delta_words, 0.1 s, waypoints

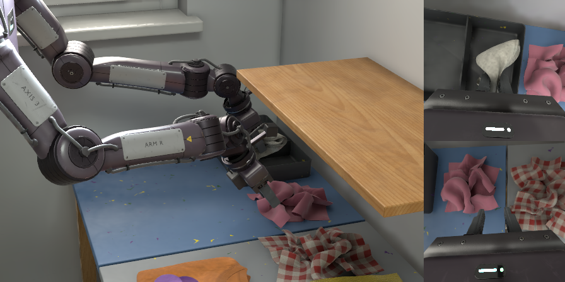R 132 759 1358, 50 83 24, 40 2 -92, 38. L 129 766 1631, 44 89 13, 35 -3 -94, 14. Base. Camera 845, 0 42 91, 100 -1 0

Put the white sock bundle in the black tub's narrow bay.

R near 1 tipaway 0 L right 15 down 40 away 10 tipaway 2 cw 2 tipright 2 close 1 B500500500
